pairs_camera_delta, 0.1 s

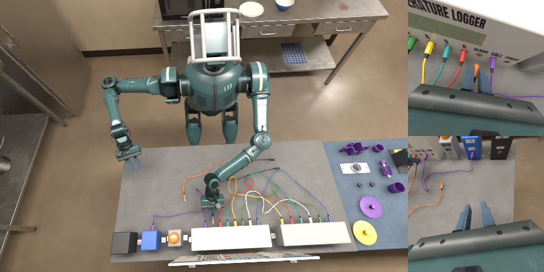R -339 161 1033, 24 88 41, -94 32 -13, 22. L 44 404 1030, 4 94 35, -100 5 -3, 10. Base. Camera 1159, -2 -45 -89

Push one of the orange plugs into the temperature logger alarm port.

R: position x=+0 y=+0 z=+0 | L: position x=+1 y=+0 z=+1 rotation rx=-0.1 ry=+0.2 rz=+0.2 grip=-10 | base forward=+0 left=+0 turn_left=+0.0
